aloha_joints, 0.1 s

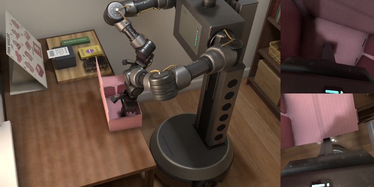R joints 91 -4 -131 124 -70 -42 46, 409 -94 756, 43 0 -91, -11 -99 -5, 0. L joints 94 23 -118 108 -53 -17 -13, 517 127 797, 23 -16 -96, -10 -99 14, 0. Torso joints 681. Base. Camera 871 1309 2096, -26 -68 -69, -94 34 2
[1.637, 0.394, -2.056, 1.888, -0.919, -0.291, -0.225, 0.00, 1.588, -0.063, -2.287, 2.172, -1.229, -0.728, 0.811, 0.00, 0.681, 0.000, 0.000, 0.000]

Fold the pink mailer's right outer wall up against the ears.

[1.605, 0.392, -2.068, 1.861, -0.897, -0.301, -0.253, 0.00, 1.633, -0.038, -2.266, 2.174, -1.188, -0.705, 0.765, 0.00, 0.687, 0.000, 0.000, 0.000]
